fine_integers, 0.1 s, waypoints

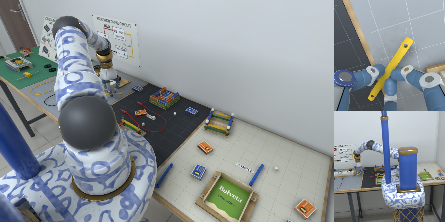R 439 475 45, 0 0 -100, 72 69 0, 7, tips 0 -15 147, 7 7 145, -7 7 145. Base. Camera -82 -321 614, 62 50 -61, 62 -78 0
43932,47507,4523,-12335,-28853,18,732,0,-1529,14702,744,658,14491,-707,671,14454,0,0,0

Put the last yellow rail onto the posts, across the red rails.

43919,47549,9489,-12439,-28814,89,0,0,-932,14435,517,273,14317,-595,328,14373,18,6,-6
